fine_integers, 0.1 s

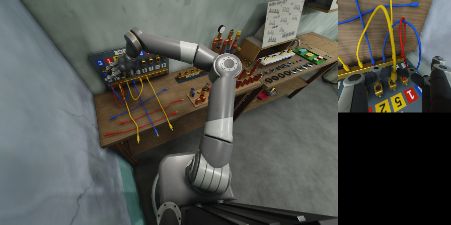R 648 358 195, 24 47 -85, -28 87 40, 8, tips 0 -18 158, 30 105 172, 0 14 160, -30 94 177. Base. Camera 11 148 692, 56 -6 -83, -11 -99 0
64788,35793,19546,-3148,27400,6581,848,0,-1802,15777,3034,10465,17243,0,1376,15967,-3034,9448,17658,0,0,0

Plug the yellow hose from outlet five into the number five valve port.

65152,35954,19432,-3130,27503,6568,0,0,-1403,15659,3034,10727,17046,0,357,15406,-3034,9449,17663,20,0,-1
